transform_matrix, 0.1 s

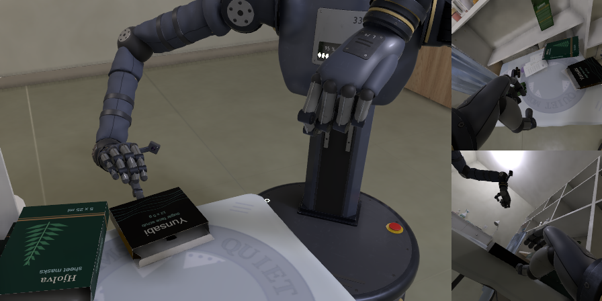R 447 -311 628, 66 69 -31, 20 23 95, 46, tips 15 16 124, 21 78 125, 4 77 125, -13 78 121, -28 80 109. L 519 31 842, -5 -10 -99, -90 43 0, 18, tips 17 -23 107, 17 -70 108, 6 -44 74, -10 -40 66, -21 -39 59. Camera 1042 89 1104, -81 -31 -50, -35 94 0
right matrix: -0.725 0.203 0.659 0.447 0.689 0.234 0.686 -0.311 -0.015 0.951 -0.310 0.628; gripper: 0.046; thumb: 0.015 0.016 0.124; index: 0.021 0.078 0.125; middle: 0.004 0.077 0.125; ring: -0.013 0.078 0.121; little: -0.028 0.080 0.109
left matrix: -0.425 -0.904 -0.048 0.519 -0.899 0.427 -0.096 0.031 0.107 0.002 -0.994 0.842; gripper: 0.018; thumb: 0.017 -0.023 0.107; index: 0.017 -0.070 0.108; middle: 0.006 -0.044 0.074; ring: -0.010 -0.040 0.066; little: -0.021 -0.039 0.059

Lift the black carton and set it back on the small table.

right matrix: -0.726 0.255 0.638 0.456 0.688 0.269 0.675 -0.301 0.001 0.929 -0.371 0.633; thumb: 0.015 0.015 0.125; middle: 0.004 0.076 0.125
left matrix: -0.425 -0.904 -0.047 0.519 -0.899 0.427 -0.096 0.031 0.107 0.002 -0.994 0.842; gripper: 0.019; ring: -0.010 -0.040 0.065; little: -0.021 -0.040 0.059
